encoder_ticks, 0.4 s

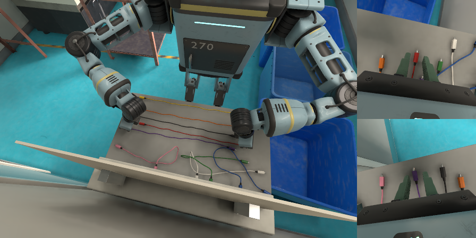R joints 91 53 -100 110 -118 99 -29, 416 -358 51, -1 -47 -88, -100 1 1, 30. L joints 95 35 -104 111 -110 102 -13, 398 231 56, 1 47 -88, 100 -4 -1, 30. Torso joints 491. Base. Camera 675 -15 765, -42 -12 -90, -21 98 -3
3080,2648,915,3296,703,3170,1716,30,3124,2442,861,3310,791,3208,1898,30,491,0,0,2048

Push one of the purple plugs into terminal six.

3069,2636,911,3268,693,3153,1707,30,3124,2442,862,3309,791,3208,1897,30,491,0,0,2048
